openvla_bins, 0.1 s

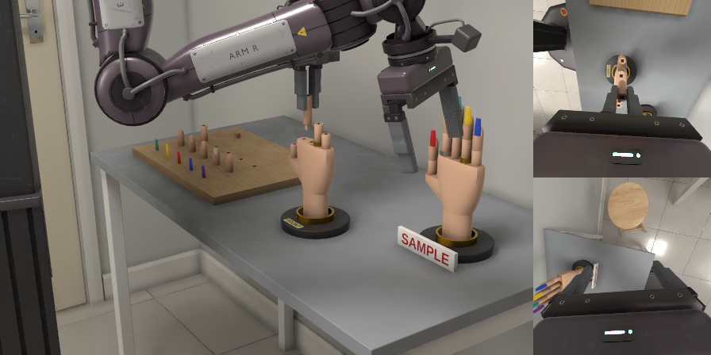R 221 -43 1056, 27 91 32, -64 42 -64, 110. L 75 -138 1448, 2 94 34, 85 -20 50, 16. Base. Camera 1346, -2 -94 -34

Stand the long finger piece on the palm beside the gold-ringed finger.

128 128 128 128 128 128 255 129 130 125 128 128 128 0 128 128 128
